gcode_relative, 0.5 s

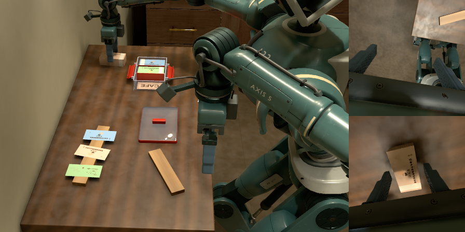R 594 -429 37, 0 0 -100, -3 -100 0, 63. L 239 341 282, 0 0 -100, 0 -100 0, 110. Base. Camera 256 1009 849, 6 -80 -60, -100 -9 1

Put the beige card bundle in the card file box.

T1 G91 G1 X0.0 Y0.1 Z-0.4 A-0.2 B0.1 C0.0 S41.6
